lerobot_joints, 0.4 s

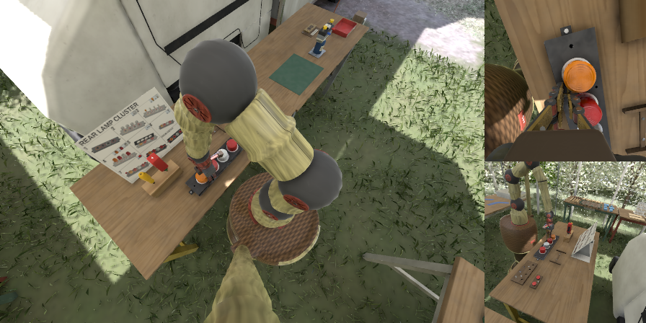R joints -20 -3 48 119 0 16 -71, 340 117 49, 0 0 -100, 100 3 0, 8. Torso joints 270. Base. Camera 21 158 897, 31 -24 -92, -60 -80 0
{"j1.pos": -20.4, "j2.pos": -2.9, "j3.pos": 47.8, "j4.pos": 119.2, "j5.pos": 0.2, "j6.pos": 16.1, "j7.pos": -71.2, "grip.pos": 6, "t1.pos": 269.6, "forward.pos": 0.0, "left.pos": 0.0, "turn_left.pos": 0.0}

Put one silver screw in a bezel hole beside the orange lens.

{"j1.pos": -20.5, "j2.pos": -2.7, "j3.pos": 47.9, "j4.pos": 119.0, "j5.pos": 0.1, "j6.pos": 16.0, "j7.pos": -71.1, "grip.pos": 17, "t1.pos": 269.6, "forward.pos": 0.0, "left.pos": -0.1, "turn_left.pos": 0.0}
